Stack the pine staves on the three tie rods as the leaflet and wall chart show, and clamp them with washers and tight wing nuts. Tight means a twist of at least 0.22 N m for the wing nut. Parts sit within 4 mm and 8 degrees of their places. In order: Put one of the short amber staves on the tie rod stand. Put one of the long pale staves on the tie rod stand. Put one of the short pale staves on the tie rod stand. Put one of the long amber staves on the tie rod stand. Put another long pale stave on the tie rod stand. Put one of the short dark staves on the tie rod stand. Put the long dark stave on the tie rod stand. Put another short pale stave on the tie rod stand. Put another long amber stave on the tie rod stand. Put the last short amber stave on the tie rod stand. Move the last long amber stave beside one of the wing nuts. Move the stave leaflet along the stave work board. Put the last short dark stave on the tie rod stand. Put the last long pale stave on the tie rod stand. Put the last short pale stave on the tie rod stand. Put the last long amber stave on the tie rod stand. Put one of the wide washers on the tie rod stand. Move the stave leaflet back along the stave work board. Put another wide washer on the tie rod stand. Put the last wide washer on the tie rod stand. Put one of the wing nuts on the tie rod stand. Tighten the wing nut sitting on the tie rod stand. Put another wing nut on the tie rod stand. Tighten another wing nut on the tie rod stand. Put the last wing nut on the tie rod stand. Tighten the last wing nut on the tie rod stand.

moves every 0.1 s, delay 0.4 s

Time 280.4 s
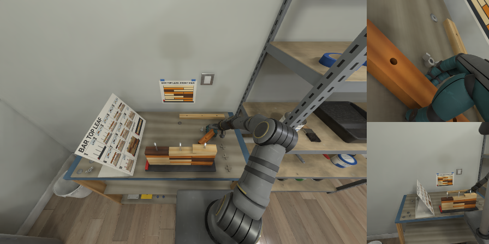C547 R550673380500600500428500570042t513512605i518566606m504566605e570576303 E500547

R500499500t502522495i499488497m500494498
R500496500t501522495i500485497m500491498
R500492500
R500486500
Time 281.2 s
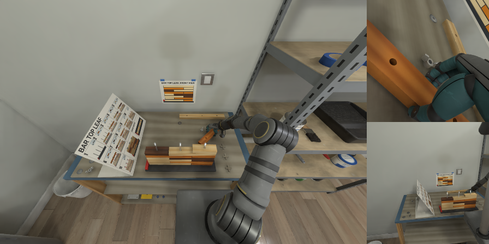C547 R550671380500600500428500570035t513515604i518562605m503562605e569575303 E500547

R500491500
hold
hold
hold
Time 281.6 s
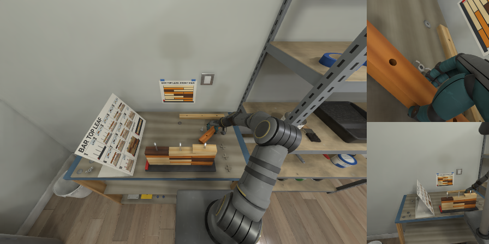C547 R550664380500600500428500570035t512515604i518562605m503562605e567571300 E500547

R491490499500502500500
R480481498500504500500
R466469497500508500500
R457463496500510500500
R451459496500513500500
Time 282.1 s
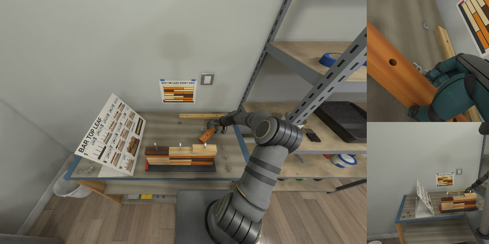C547 R550663380500600500428500570035t512515604i518562605m503562605e567571300 E500547

R448458494500514500500
R448458491500515500500
R448458486500516501500
R450459480500517501500
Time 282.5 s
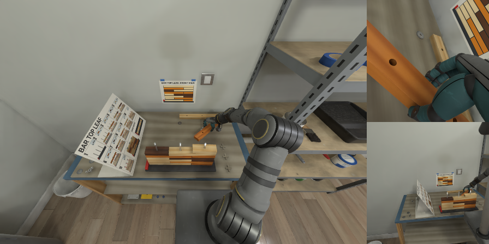C547 R539653379500600500435500576035t512515604i518562605m503562605e557562295 E500547

R452461475500518501500
R454463469500518500500
R456464464500518500500
R458466459499518501500
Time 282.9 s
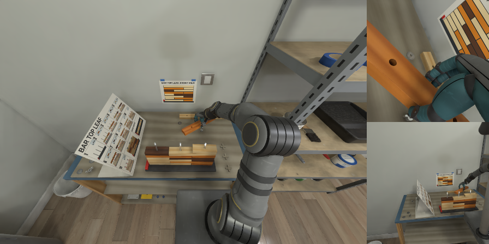C547 R524641376500600500447500585035t512515604i518562605m503562605e547556288 E500547

R461468456500518501500
R463470454500518501500t503523494
R465472452500517500500
R465476450500515500500
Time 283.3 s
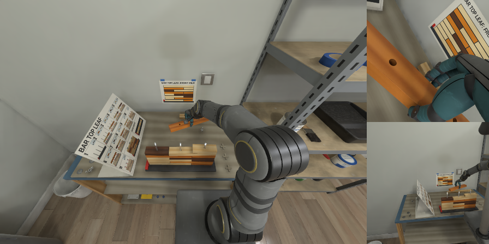C547 R508629367500600500465500594035t512515604i518562605m503562605e539550274 E500547

R466480450500514500500
R470491457499511500500
R477501466499509500500
R486505480
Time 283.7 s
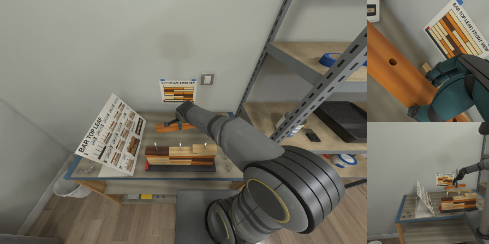C547 R495619351499600501484499599035t513515604i518562605m503562605e539548261 E500547

hold
hold
hold
R501500501t501522494i499485496
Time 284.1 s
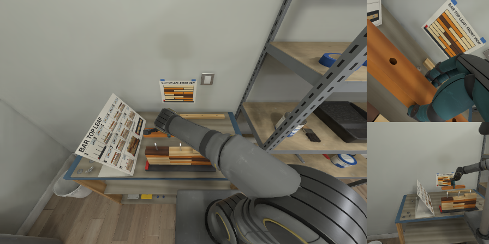C547 R484615335500600501499499600035t514515604i518562606m503562605e540548254 E500547

hold
hold
hold
R501500501
hold
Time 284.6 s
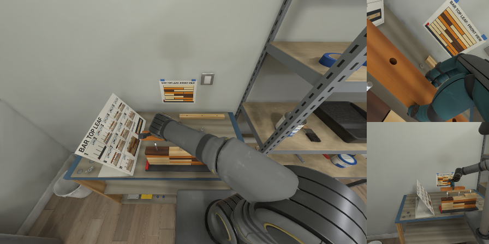C547 R483616334500600501500499600035t513515604i518562605m503562605e540548254 E500547

hold
R501501495
R501503489501499500500
R501506485
R502508487501498500500
R502506492
hold
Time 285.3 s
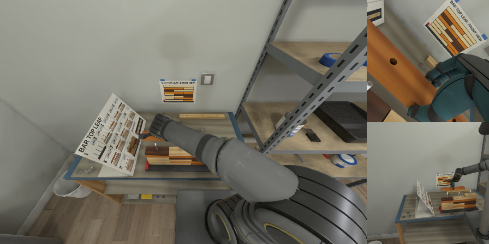C547 R483616332500600501500499600035t513515604i518562605m503562605e540548253 E500547

hold
R500500500
hold
Rt500522494m501492498
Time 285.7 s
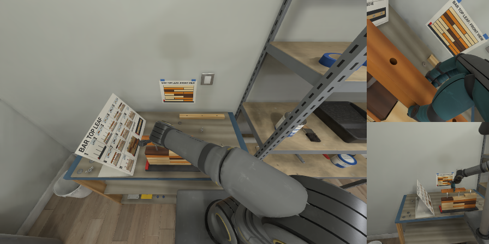C547 R483619329500600502498498600035t513515604i518562605m503562605e541549251 E500547

hold
R501500501
R501501501
R501503501
R501505501
R501506501
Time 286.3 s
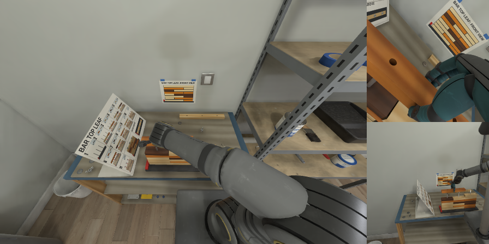C547 R483619329500600502498498600035t512515604i518562605m504562605e541549250 E500547

R501506501
R501506500
Rt503522495i499486497
hold
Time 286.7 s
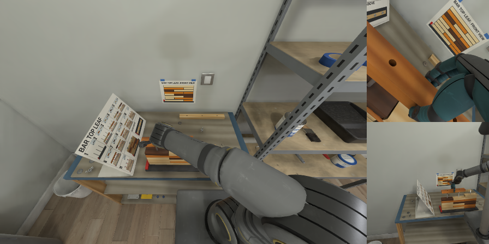C547 R483620329500600502498498600035t512515604i518561605m504562605e541549251 E500547

hold
R502499501
R502494502499501500500
R501489511499503500500
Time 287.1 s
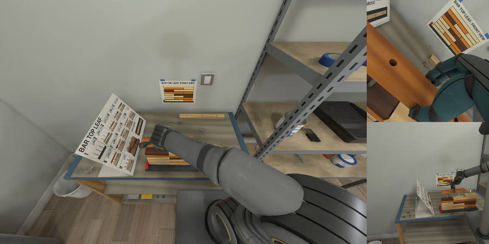C547 R482620329499600502498498600035t511515604i517561605m504562605e540549251 E500547

R500486519500505500500
R500489518
R501494511
hold
hold
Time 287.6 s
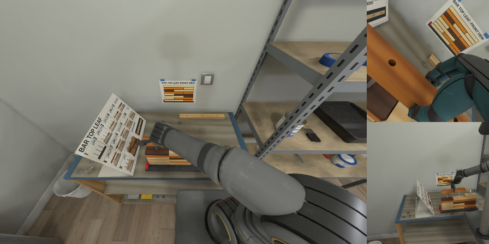C547 R483618331500600501501499600035t512515604i517562605m504562605e540548253 E500547

R501499501
hold
R501500498500500501500
R501501491500499502500
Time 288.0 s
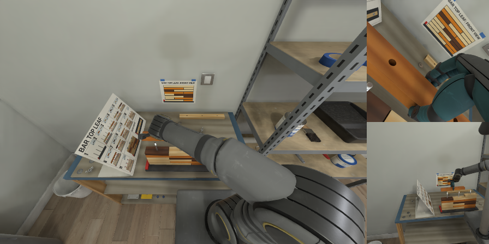C547 R483616334500600502503498600035t512515604i517562605m504562605e539548254 E500547

R501504487500498502500
R501506486
R501507490500498501500
hold
hold
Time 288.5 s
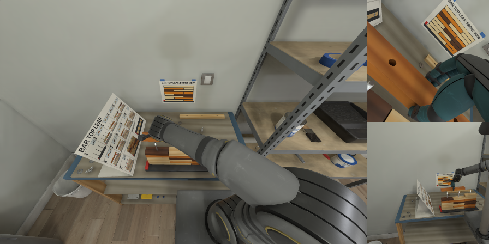C547 R483617332498600502502498600035t512515604i517562605m504562605e540549252 E500547

R501500500
hold
hold
R501501501
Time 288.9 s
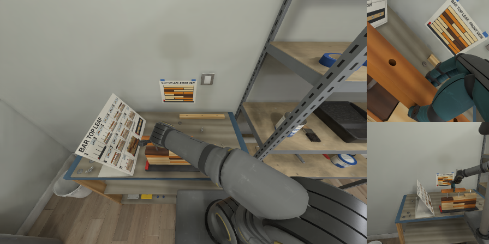C547 R483619329497600502500498600035t512515604i517562605m504562605e541549250 E500547

R501502501
R501504501
R501505501
R501506500
R501506501
R501504501
